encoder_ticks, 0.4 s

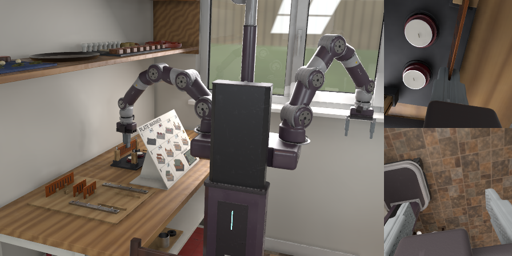R joints 47 18 6 112 0 43 -47, 303 -450 236, 0 0 -100, 0 -100 0, 94. L joints 77 47 24 66 0 44 101, 171 665 83, 0 0 -100, 4 100 -1, 2. Torso joints 727. Base. Camera -1603 -314 717, 91 32 -26, 34 -94 2
2585,2256,2115,3327,2048,2542,1511,94,2922,2581,2318,2797,2045,2547,3197,2,727,0,0,2048

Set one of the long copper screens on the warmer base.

2585,2257,2115,3327,2048,2542,1511,94,2922,2595,2321,2790,2046,2537,3197,0,727,0,0,2048
